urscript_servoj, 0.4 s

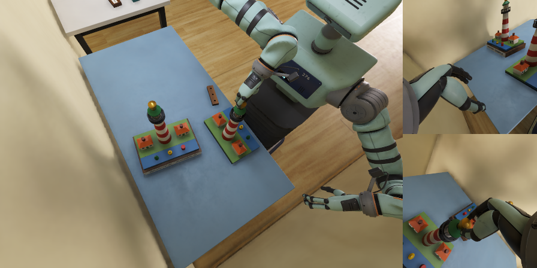R joints 136 55 -82 127 123 -104 137, 408 -34 303, -1 1 -100, 100 -3 -1, 11, tips 10 23 104, 13 55 105, 6 37 54. L joints 17 63 32 122 131 -111 59, 412 333 221, -13 -41 -90, -96 30 0, 59, tips 12 -4 104, 18 -76 105, 4 -75 105. Torso joints 164. Base. Camera 749 113 819, -29 -27 -92, -76 65 5
servoj([2.3743, 0.9594, -1.4287, 2.2133, 2.1475, -1.8212, 2.3831]) # right
rq_move(222) # right
set_thumb([0.010, 0.023, 0.104]) # right
set_index([0.013, 0.055, 0.105]) # right
set_middle([0.006, 0.037, 0.054]) # right
servoj([0.2915, 1.1014, 0.5620, 2.1245, 2.2877, -1.9286, 1.0223]) # left
rq_move(67) # left
set_thumb([0.012, -0.004, 0.104]) # left
set_index([0.018, -0.076, 0.105]) # left
set_middle([0.004, -0.075, 0.105]) # left
set_torso([0.164])
set_base([0.000, 0.000, 0.0000])

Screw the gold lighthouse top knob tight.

servoj([2.5474, 0.8482, -1.6062, 2.1252, 2.3161, -1.8923, 2.7067]) # right
rq_move(219) # right
set_thumb([0.010, 0.022, 0.104]) # right
set_index([0.013, 0.056, 0.105]) # right
set_middle([0.006, 0.037, 0.055]) # right
servoj([0.2934, 1.1011, 0.5602, 2.1232, 2.2867, -1.9282, 1.0222]) # left
rq_move(66) # left
set_thumb([0.012, -0.003, 0.104]) # left
set_index([0.018, -0.075, 0.105]) # left
set_base([0.000, 0.000, 0.0004])
